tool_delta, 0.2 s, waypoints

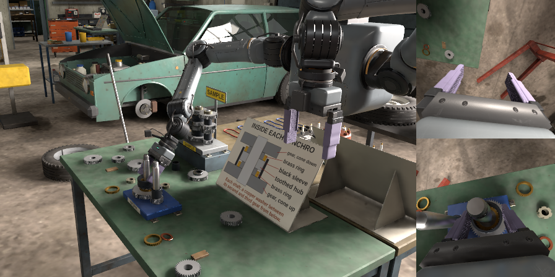R -217 632 1340, -54 76 -36, -55 0 84, 69. L 208 286 764, 0 100 0, 56 0 -83, 94. Base. Camera 732, 0 34 94, 100 -1 0

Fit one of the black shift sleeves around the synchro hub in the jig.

R495500506500500500490 L500500500 B500500500
